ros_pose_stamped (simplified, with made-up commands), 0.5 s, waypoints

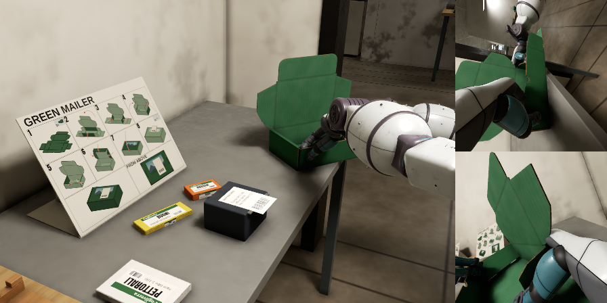R 817 -117 29, 22 87 -44, 96 -11 25, 103, tips 27 -5 152, 30 120 154, 5 118 154. L 818 103 61, 66 1 -75, -4 100 -2, 0, tips 38 -54 147, 26 -75 152, 6 -68 150. Base. Camera 481 1244 596, 42 -80 -42, -88 -47 0
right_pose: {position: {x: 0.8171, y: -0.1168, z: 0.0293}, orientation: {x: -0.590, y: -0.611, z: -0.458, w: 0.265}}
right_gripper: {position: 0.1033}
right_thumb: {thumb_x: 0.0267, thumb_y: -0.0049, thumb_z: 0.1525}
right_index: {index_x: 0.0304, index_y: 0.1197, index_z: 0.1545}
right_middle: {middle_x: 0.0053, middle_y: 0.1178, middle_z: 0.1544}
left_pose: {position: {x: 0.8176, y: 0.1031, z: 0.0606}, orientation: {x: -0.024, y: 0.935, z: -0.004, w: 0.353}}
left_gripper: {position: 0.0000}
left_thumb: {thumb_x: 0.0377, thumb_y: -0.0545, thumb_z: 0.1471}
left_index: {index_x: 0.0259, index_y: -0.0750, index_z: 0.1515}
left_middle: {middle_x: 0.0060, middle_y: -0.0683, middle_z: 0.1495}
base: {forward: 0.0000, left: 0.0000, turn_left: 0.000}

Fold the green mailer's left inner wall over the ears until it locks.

right_pose: {position: {x: 0.8230, y: -0.1124, z: 0.0122}, orientation: {x: -0.584, y: -0.623, z: -0.458, w: 0.248}}
right_gripper: {position: 0.0870}
right_thumb: {thumb_x: 0.0043, thumb_y: 0.0054, thumb_z: 0.1518}
right_index: {index_x: 0.0295, index_y: 0.1136, index_z: 0.1555}
right_middle: {middle_x: 0.0053, middle_y: 0.1176, middle_z: 0.1544}
left_pose: {position: {x: 0.8268, y: 0.1152, z: 0.0298}, orientation: {x: 0.002, y: 0.930, z: -0.002, w: 0.367}}
left_thumb: {thumb_x: 0.0267, thumb_y: -0.0713, thumb_z: 0.1402}
left_index: {index_x: 0.0288, index_y: -0.0575, index_z: 0.1458}
left_middle: {middle_x: 0.0061, middle_y: -0.0658, middle_z: 0.1493}
base: {forward: -0.0001, left: 0.0001, turn_left: 0.000}
